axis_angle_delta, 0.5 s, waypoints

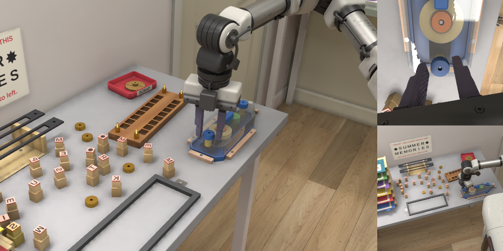R 576 210 57, 0 0 -100, -91 -42 0, 33. Camera 60 888 602, 55 -65 -53, -74 -67 5

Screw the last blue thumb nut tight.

position: 0.0 0.0 0.0; rotation: 0.00 0.00 1.00 61.7
